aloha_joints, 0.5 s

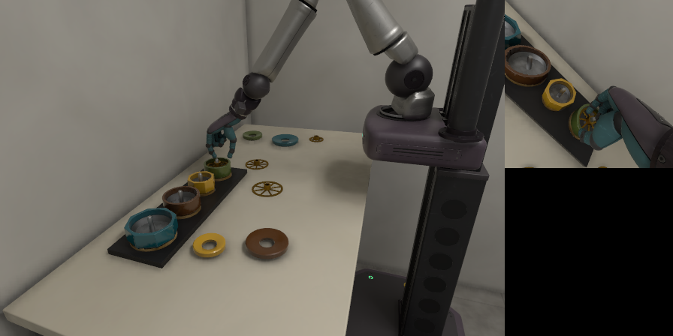R joints -14 38 5 108 61 -6 -58, 560 164 104, 0 0 -100, 98 21 0, 19, tips 14 23 124, 15 71 125, 7 43 74, -10 40 66, -21 39 60. Torso joints 728. Base. Camera 111 988 490, 35 -83 -42, -93 -37 -5
[-0.243, 0.655, 0.079, 1.892, 1.057, -0.108, -1.007, 0.20, 0.014, 0.023, 0.124, 0.015, 0.071, 0.125, 0.007, 0.043, 0.074, -0.010, 0.040, 0.066, -0.021, 0.039, 0.060, 0.728, 0.000, 0.000, 0.000]

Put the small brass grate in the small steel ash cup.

[0.283, 0.612, 0.386, 2.161, 0.693, -0.335, -0.747, 0.20, 0.015, 0.023, 0.124, 0.014, 0.071, 0.125, 0.007, 0.043, 0.073, -0.010, 0.040, 0.066, -0.021, 0.039, 0.060, 0.728, 0.000, 0.000, 0.000]
